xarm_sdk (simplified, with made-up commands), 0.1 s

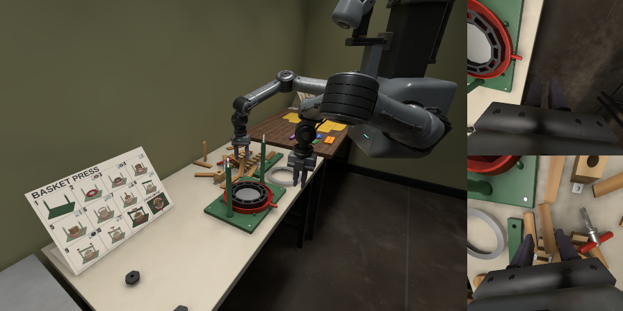R 565 -241 97, -6 12 -99, 98 -20 -8, 46. L 330 130 173, 0 0 -100, -92 40 0, 18. Base. Camera 516 904 664, 7 -90 -44, -100 -7 -2
right.set_servo_cartesian([565.1, -240.8, 97.1, -175.2, -6.1, 78.1])
right.set_gripper_position(419)
left.set_servo_cartesian([330.0, 130.3, 172.8, 179.9, 0.0, -113.6])
left.set_gripper_position(160)
base.move(0.0, 0.0, 0.0)

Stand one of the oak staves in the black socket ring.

right.set_servo_cartesian([565.4, -239.9, 84.0, -174.2, -6.5, 77.5])
left.set_servo_cartesian([329.8, 130.5, 172.8, 179.9, 0.0, -113.6])
base.move(0.1, 0.2, 0.0)
